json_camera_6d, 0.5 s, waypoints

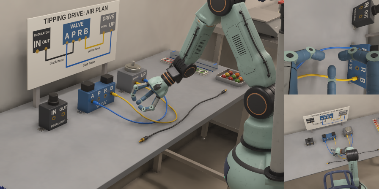R -24 39 1928, -78 62 9, -49 -70 52, 30, tips 0 -23 133, 20 12 132, -19 12 132. Base. Camera 1769, 9 -91 -41
{"arm": {"position": [-0.024, 0.039, 1.928], "rotation": [-0.387, -0.363, -0.848, -0.490, -0.698, 0.522], "gripper": 0.030, "thumb": [0.000, -0.023, 0.133], "index": [0.020, 0.012, 0.132], "middle": [-0.019, 0.012, 0.132]}, "base": [0.000, 0.000, 0.000]}

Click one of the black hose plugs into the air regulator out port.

{"arm": {"position": [0.019, 0.123, 1.862], "rotation": [-0.069, -0.111, -0.991, -0.880, -0.462, 0.113], "gripper": 0.030, "thumb": [0.000, -0.023, 0.133], "index": [0.019, 0.012, 0.132], "middle": [-0.020, 0.012, 0.132]}, "base": [0.000, 0.000, 0.000]}
